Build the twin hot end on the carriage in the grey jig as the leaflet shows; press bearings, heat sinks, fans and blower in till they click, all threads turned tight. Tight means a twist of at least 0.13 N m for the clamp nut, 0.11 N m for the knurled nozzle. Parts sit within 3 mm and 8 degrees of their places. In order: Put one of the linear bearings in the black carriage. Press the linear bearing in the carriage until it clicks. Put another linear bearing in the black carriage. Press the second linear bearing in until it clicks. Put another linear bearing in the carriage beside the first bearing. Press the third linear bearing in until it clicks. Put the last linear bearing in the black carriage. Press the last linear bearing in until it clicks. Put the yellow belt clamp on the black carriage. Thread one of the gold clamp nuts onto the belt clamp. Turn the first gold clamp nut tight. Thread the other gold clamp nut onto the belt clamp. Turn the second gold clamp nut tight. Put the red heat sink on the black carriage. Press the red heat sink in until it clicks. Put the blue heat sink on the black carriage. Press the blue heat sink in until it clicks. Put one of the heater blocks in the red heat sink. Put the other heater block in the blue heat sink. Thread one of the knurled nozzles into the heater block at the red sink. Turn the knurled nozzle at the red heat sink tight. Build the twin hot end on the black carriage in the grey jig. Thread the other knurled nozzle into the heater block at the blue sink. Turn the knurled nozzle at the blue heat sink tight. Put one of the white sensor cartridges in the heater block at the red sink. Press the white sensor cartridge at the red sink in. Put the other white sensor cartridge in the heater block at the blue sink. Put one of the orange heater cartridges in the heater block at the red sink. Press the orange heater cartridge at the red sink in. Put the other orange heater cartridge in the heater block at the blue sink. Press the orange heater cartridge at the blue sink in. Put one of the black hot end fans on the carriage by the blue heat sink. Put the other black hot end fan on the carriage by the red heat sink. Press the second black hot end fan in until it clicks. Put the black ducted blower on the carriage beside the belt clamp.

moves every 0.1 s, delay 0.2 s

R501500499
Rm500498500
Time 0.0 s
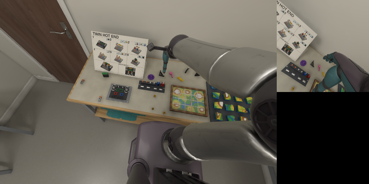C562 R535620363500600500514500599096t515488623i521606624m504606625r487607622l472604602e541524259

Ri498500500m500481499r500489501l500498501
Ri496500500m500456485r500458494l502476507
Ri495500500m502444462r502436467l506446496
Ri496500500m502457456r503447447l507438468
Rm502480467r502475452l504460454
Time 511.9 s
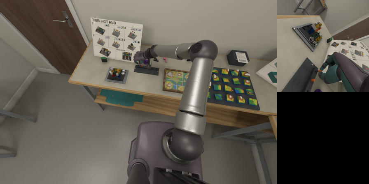C562 R502683415499595532401494516000t514536624i516555625m506544564r490541557l479541552e566582336

R457474479498500501500
R449478476497500501500
R446482475497500501500
R445483475
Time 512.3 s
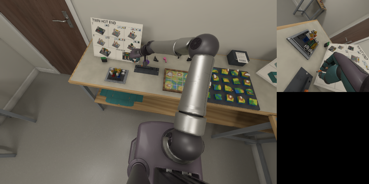C562 R492673411499595530401494516000t514536624i516555625m506545563r490542556l478542551e560573334

R444484474498500501500e460484493
R444484474498501502500e458485492
R446491474497501502500e460491493
R450500476
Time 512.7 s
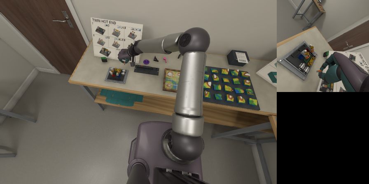C562 R472667402498596527401493516000t514536624i516555625m506545563r490542556l478542551e547567332

R462511481498500501500
R478518489
R492518495
hold
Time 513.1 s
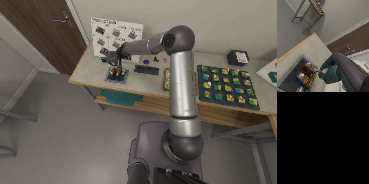C562 R456666395497597524402492517000t514536624i516555625m506545563r490542556l478542551e534565330

hold
R501499499
hold
hold
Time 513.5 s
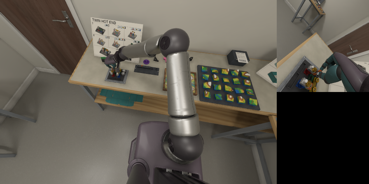C562 R452671393496597523402492517000t514536624i516555625m506545563r490542556l478542551e533568332

R500501499500500498500
R500502499500500497500
hold
R500500499501500499500
hold
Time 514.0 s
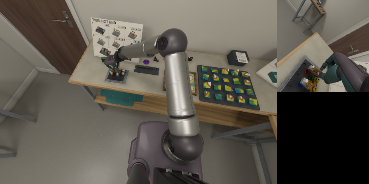C562 R452672393498597523402494517000t514536624i516555625m506545563r490542556l478542551e531568332

hold
hold
R501500499
R501501499
hold
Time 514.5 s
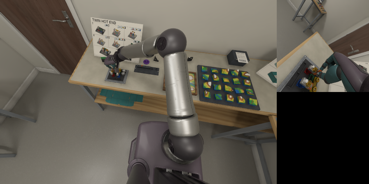C562 R452672393499597524402495517000t514536624i516555625m506545563r490542556l478542551e530568331

R501501499501501500500
R500501497505501499500
R500501495508500498500
R500499496508500499500
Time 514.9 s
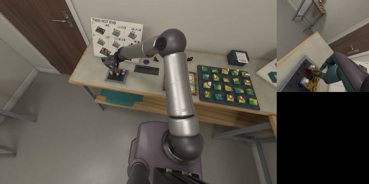C562 R452673393499597524402495517000t514536624i516555625m506545563r490542556l478542551e530568332

hold
hold
R501499499
hold
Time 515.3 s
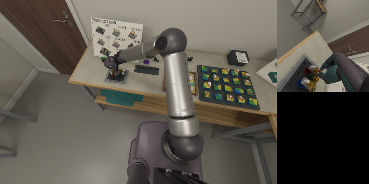C562 R451673393500595532402495517000t514536624i516555625m506545563r490542556l478542551e530567331

Rt502508498i501491497r500501500
Rt501503499i501497499
Rt500499500i500501500r500499500
Rt500497500i500503500r500499500
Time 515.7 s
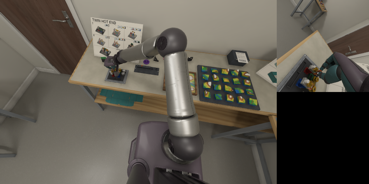C562 R451673393500595532402495517000t515536624i516555625m506545563r490542556l478542551e530567331

Rt500496500i499504500
hold
Rt500499500i499504500m500500502r500500502l500499501
Rr500500504l500499503
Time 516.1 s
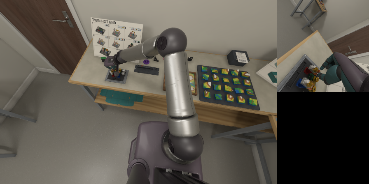C562 R451673393500595532402495517004t514533624i516558626m506545563r490542556l478542551e530567331

Rm500499507r500499503l501498506
Rm500499504r500499506
R501499499499500500500t501499500i500501500m500498505l500500502
R501496500495500500500m500499504r500500504l500500502
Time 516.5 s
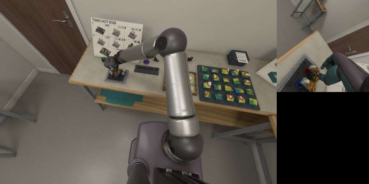C562 R451673393500595532402495517005t515532624i515561626m506544568r490541560l478540555e530567331

R501494500491500501500r500500502
R502492501486500502500r500500502
R503493502483500502500m500501502l500500502
R505494503482500502500
